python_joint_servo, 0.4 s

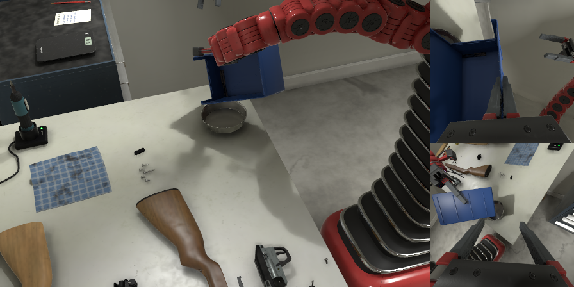R joints 79 34 -25 4 51 -36 145, 634 -364 1217, 30 56 -77, 46 -79 -40, 80. L joints -7 38 0 -10 54 -31 168, 621 -148 1168, -30 -78 -55, -3 -57 82, 3. Torso joints 787. Camera 983 1198 2043, -16 -73 -67, -97 26 -5
right.servo_j([1.383, 0.590, -0.429, 0.072, 0.895, -0.625, 2.533])
right.gripper.move(0.080)
left.servo_j([-0.127, 0.655, 0.005, -0.170, 0.937, -0.537, 2.939])
left.gripper.move(0.003)
torso.move(0.787)

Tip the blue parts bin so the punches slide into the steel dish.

right.servo_j([1.384, 0.590, -0.431, 0.073, 0.895, -0.625, 2.534])
left.servo_j([-0.235, 0.649, 0.090, -0.253, 1.156, -0.491, 2.801])
left.gripper.move(0.001)
